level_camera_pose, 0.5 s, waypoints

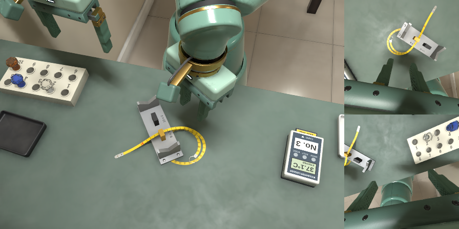R -204 415 409, 0 100 0, -92 0 38, 110. L 14 468 276, -8 100 -6, -65 -1 76, 36. Camera 586, -5 87 49, 100 6 0
R449604352500600500408500538110 L503617319492600494435499576036

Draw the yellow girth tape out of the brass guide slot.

L491630319484598493462501593036
